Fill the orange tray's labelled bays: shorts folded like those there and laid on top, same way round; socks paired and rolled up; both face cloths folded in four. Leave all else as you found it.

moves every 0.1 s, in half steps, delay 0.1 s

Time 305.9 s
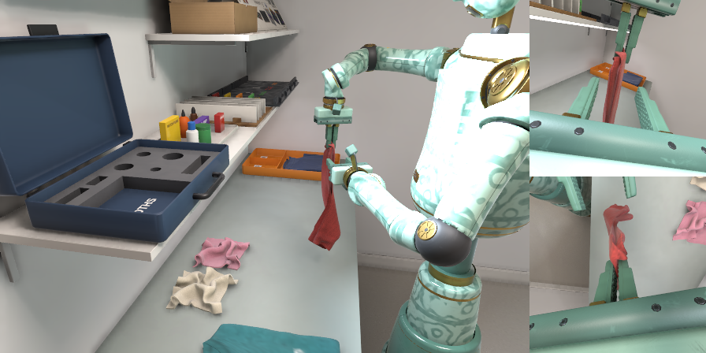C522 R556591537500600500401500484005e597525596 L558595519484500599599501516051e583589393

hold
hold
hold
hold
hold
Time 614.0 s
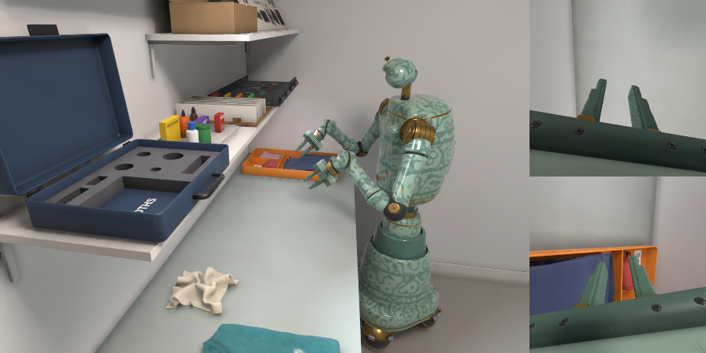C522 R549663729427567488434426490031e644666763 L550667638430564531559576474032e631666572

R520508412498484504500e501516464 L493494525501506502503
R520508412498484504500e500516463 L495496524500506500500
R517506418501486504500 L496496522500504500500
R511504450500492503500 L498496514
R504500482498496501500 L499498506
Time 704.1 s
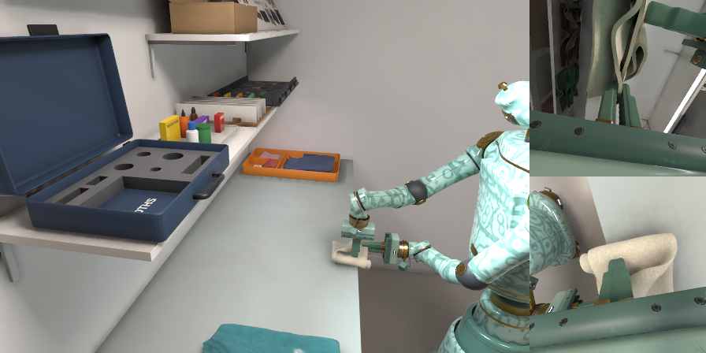C522 R584692531500600500402500521000e646646568 L595694553402500521500400500006e657668473

R504510511
R505506513
R506504517
R504502520
R502500520
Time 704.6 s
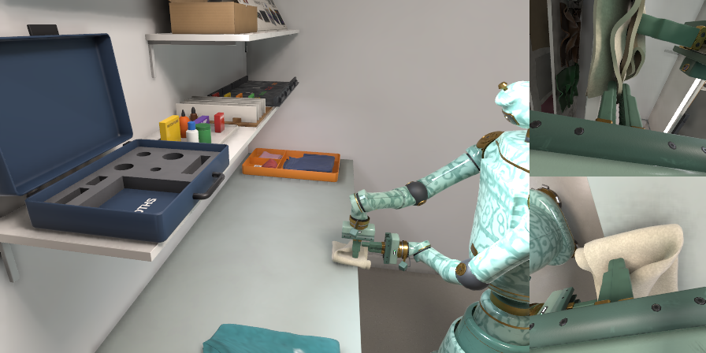C522 R585695535500600500402500521000e648648571 L595694553402500521500400500006e657668473

R502500520
R502498520
R500498518
R498500519
R498500519
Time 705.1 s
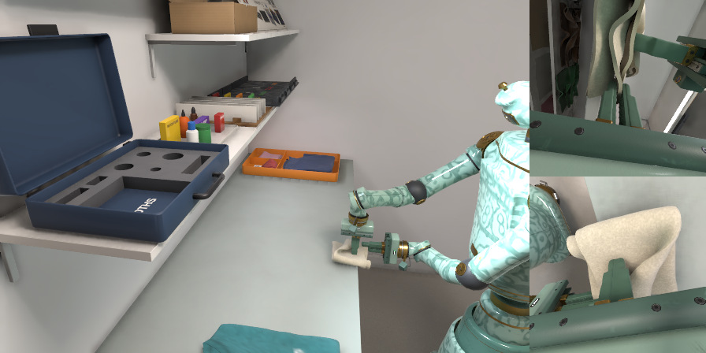C522 R585695540500600500402500521000e649649574 L595694553402500521500400500006e657668473

R498498519
R496496519
R493496518
R491498518
R491498518
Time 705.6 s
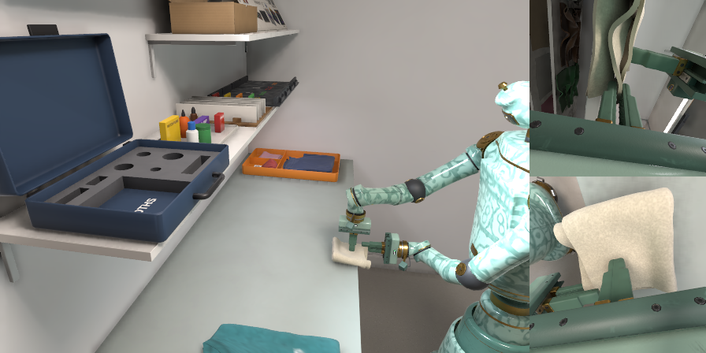C522 R584695546500600500402500521000e649648577 L595694553402500521500400500006e657668473

R493496516
R496498511
hold
hold
R502498498
R502500498 L500500500500500502511
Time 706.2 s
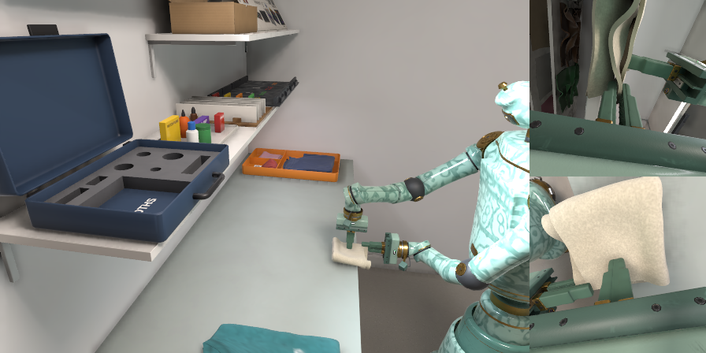C522 R583694548500600500402500521000e648647578 L595694553402500521500400500006e657668473

R502504500
R502508500
R500506500502502500500 L502498500500502500500
hold
L500500500
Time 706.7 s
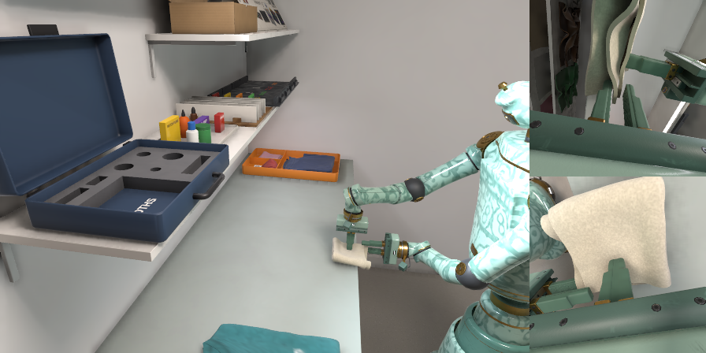C522 R583695548500600500402500522000e648647578 L595694553402500522500400500017e656668473

hold
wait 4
L502498500
hold
hold
hold
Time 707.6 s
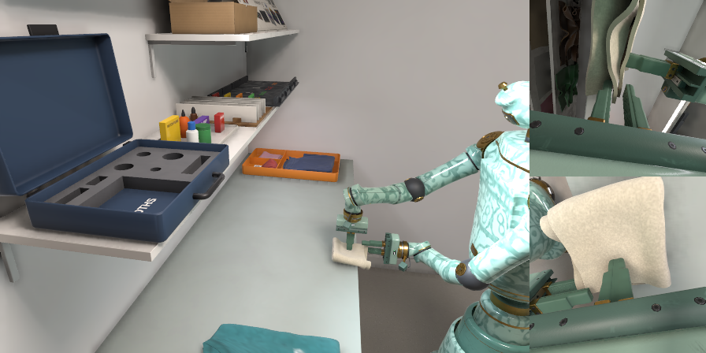C522 R583695548500600501402500522000e648647578 L595694553402500522500400500017e656668473

L512500498
L524498495
L529498494502498500500
L527498492e509506492
L527498492e506506489
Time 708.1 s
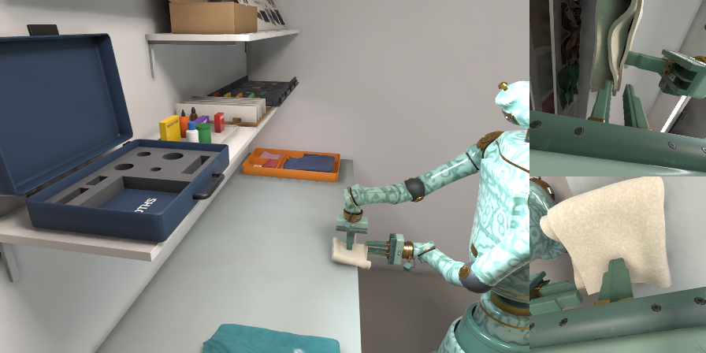C522 R583695548500600501402500522000e648647578 L601694552402500521500400499017e659670471

L525498491500500500503
L527498490
L525498491
L515500495
L505500497
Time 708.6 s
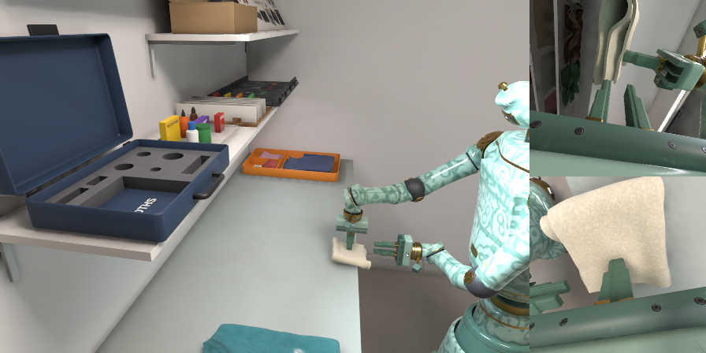C522 R583695548500600501402500522000e648647578 L607693549402500521500400499020e661672468

hold
hold
R500482500 L496496468512500498500
R500464500498500500500 L491494436525500493500
R500456498498500502500 L490492420533498491500
R500458498501498504500 L490492422533498493500
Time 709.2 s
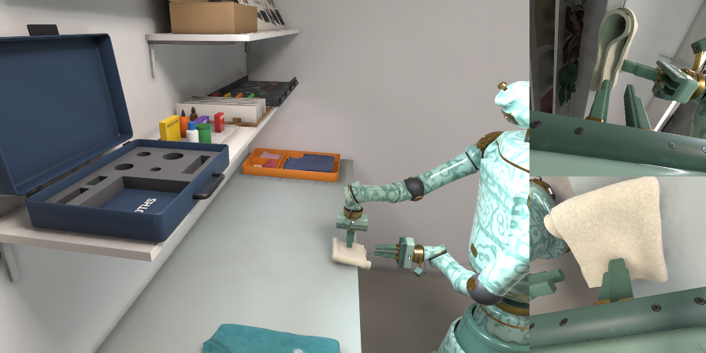C522 R583691548500600500402500522000e648646579 L605693541402501521496401488020e660675456

R502460498502498508500e501500504 L490492422533498493500
R505464495502500512500 L490494422533498493500
R507464494503502514500 L488492421533498493500
R507466494503500516510 L491492424533498493500
R507478494503500516506 L491492436531498492500
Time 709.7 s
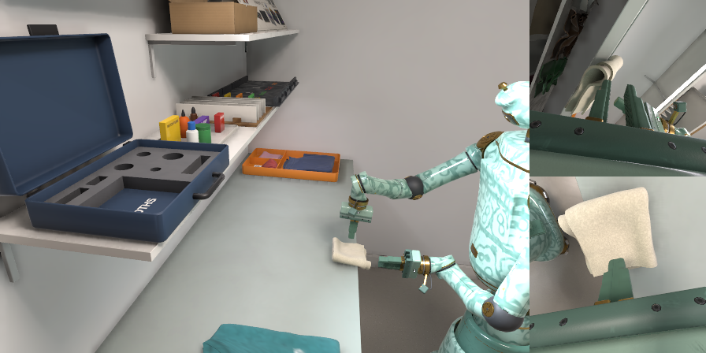C522 R583680547489599502403489521000e649647582 L602691520402503521488410458020e661675435

R509492496503500516506 L492492449531496492500
R511500496503500516500 L494492458531494490500
R511500496503500516506 L495492466531494490500e504494471
R513502495503500514500 L496490470531496490500
R511502496503500514503 L494490473533496489500
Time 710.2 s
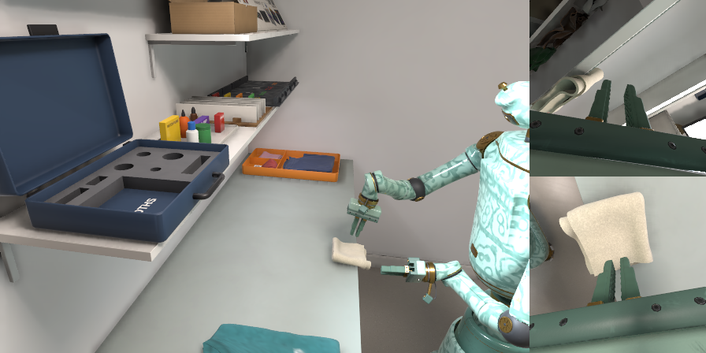C522 R586679546475597505406474521009e654651585 L600689508402507520481428433020e662673424

R511502496503500516500 L494492473533494489500
R513500495503500516504 L496492472531494490500
R513500495503500516500 L496492472531496490500
R511500496503500516503 L496492470531496490500
R511502496503500516500 L494490471531494490500
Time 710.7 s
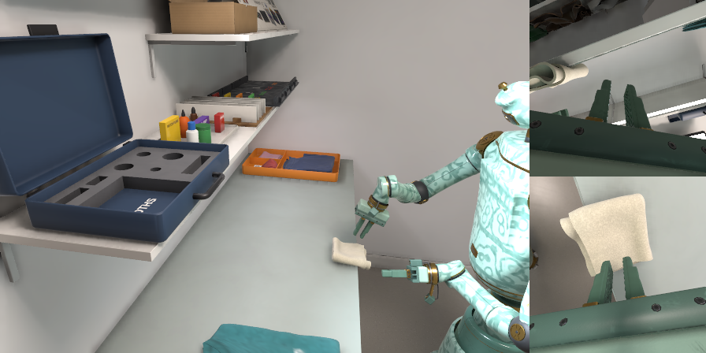C522 R589679544462592508410462520016e658655587 L599687501403512519478450416020e665672419

R511500496503500516503 L494490473531494490500
R513500495503500516500 L497492474531496490500
R513500495503500516503 L496492472531496490500
R512502498503500516500 L496490470533494489500
R511502496503500516505 L496490472533494489500
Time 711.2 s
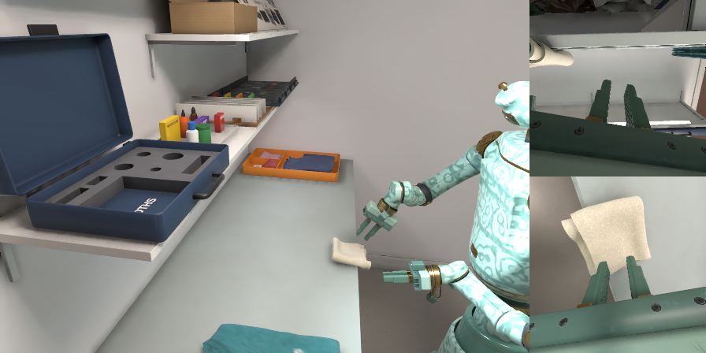C522 R592679543449585511416448518025e663658589 L597685493403517519477479405020e668670412

R511506496503500516500 L497492474531496490500
R511510496503500516504 L494492473529496490500
R509510494503500516500 L493490477530494488500
R509510494503500516505 L494490481530492486500
R509512496503500516500 L494490483527490484500e505496493
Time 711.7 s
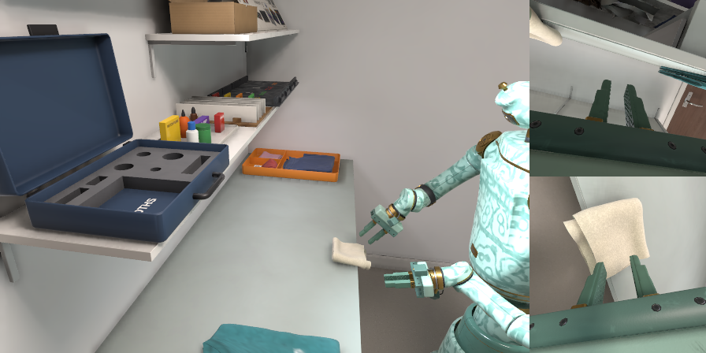C522 R594682542436576513426435516039e669661592 L595682486405523521482513402020e671667405

R509512496503500516504 L495490485527490484500e503496493
R511510494503500516500 L493490485527490484500
R511510494503500516505 L493490485527490484500
R509512496503500516500 L493490485527490484500
R509510496503500516504 L493490487527490484500
